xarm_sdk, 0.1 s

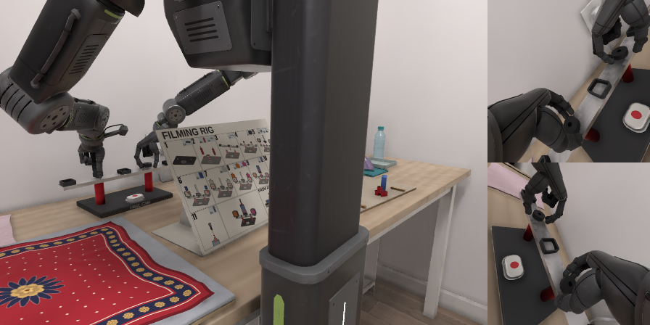R 587 -97 109, -2 -1 -100, 83 56 -2, 33, tips 13 17 104, 20 62 105, 5 63 105, -8 34 55, -18 33 50. L 587 70 113, -1 -1 -100, -96 29 1, 33, tips 13 -16 104, 19 -62 105, 6 -62 105, -8 -34 55, -18 -32 50. Base. Camera -362 472 356, 66 -72 -22, -74 -67 1
right.set_servo_cartesian([586.8, -96.9, 109.1, -178.6, -0.2, 124.2])
right.set_gripper_position(344)
right.move_thumb(12.9, 16.9, 104.4)
right.move_index(20.4, 61.7, 105.2)
right.move_middle(5.1, 62.6, 105.4)
right.move_ring(-7.9, 34.0, 55.3)
right.move_little(-17.7, 32.9, 49.8)
left.set_servo_cartesian([586.6, 69.9, 113.4, 179.3, -0.5, -106.7])
left.set_gripper_position(349)
left.move_thumb(12.9, -16.1, 103.9)
left.move_index(19.4, -61.6, 105.2)
left.move_middle(5.6, -62.1, 104.8)
left.move_ring(-8.2, -33.9, 55.3)
left.move_little(-17.8, -32.4, 49.7)
base.move(0.0, 0.0, 0.0)

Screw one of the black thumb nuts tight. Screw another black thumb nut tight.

right.set_servo_cartesian([591.2, -98.0, 111.4, -179.6, 0.0, 141.9])
right.set_gripper_position(340)
right.move_thumb(13.1, 17.1, 104.4)
right.move_middle(5.4, 62.3, 105.5)
right.move_ring(-8.0, 34.2, 55.3)
right.move_little(-17.5, 32.9, 49.8)
left.set_servo_cartesian([587.0, 69.6, 113.2, 179.7, -0.3, -88.1])
left.set_gripper_position(345)
left.move_thumb(13.0, -16.2, 103.9)
left.move_index(19.4, -61.7, 105.2)
left.move_middle(5.6, -61.5, 104.8)
left.move_ring(-8.5, -33.7, 54.9)
left.move_little(-17.2, -32.6, 49.0)
